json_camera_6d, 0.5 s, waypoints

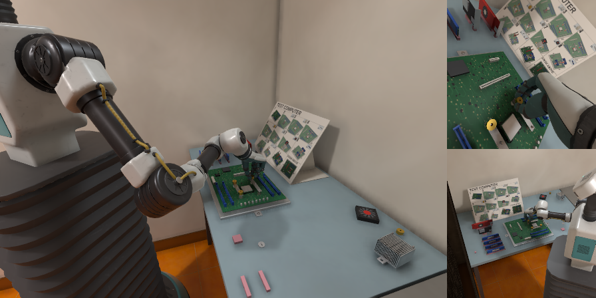R 115 108 840, 8 90 42, 74 -34 59, 8, tips 15 35 124, 24 58 125, 6 58 125, -10 43 56, -22 42 51. Base. Camera 510, -6 -91 -41
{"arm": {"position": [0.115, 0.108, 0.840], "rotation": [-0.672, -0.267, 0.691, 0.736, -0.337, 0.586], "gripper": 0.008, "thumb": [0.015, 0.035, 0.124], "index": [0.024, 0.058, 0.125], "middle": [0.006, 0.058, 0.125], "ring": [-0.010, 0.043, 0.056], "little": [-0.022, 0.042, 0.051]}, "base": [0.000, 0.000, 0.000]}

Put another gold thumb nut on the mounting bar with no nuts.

{"arm": {"position": [0.116, 0.115, 0.843], "rotation": [-0.672, -0.263, 0.692, 0.735, -0.346, 0.583], "gripper": 0.000, "thumb": [0.016, 0.048, 0.120], "index": [0.022, 0.051, 0.123], "middle": [0.006, 0.053, 0.123], "ring": [-0.010, 0.043, 0.056], "little": [-0.021, 0.042, 0.051]}, "base": [-0.001, 0.000, -0.001]}
